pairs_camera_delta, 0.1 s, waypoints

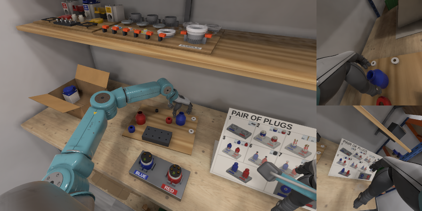R 266 170 303, 1 66 75, 80 -46 39, 96, tips 15 -12 123, 21 106 124, 4 106 125. L 132 47 857, 0 76 65, -94 23 -27, 71, tips 15 -4 124, 21 -90 125, 4 -90 125. Base. Camera 668, 0 -76 -65

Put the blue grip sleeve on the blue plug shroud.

R: position x=+0 y=+0 z=+0 rotation rx=+0.4 ry=+0.2 rz=-0.2 | L: position x=+0 y=+25 z=+21 rotation rx=+0.1 ry=+0.4 rz=+0.2 grip=-10 thumb thumb_x=+0 thumb_y=-5 thumb_z=+0 index index_x=+0 index_y=+5 index_z=+0 middle middle_x=+0 middle_y=+5 middle_z=+0 | base forward=+0 left=+0 turn_left=+0.0
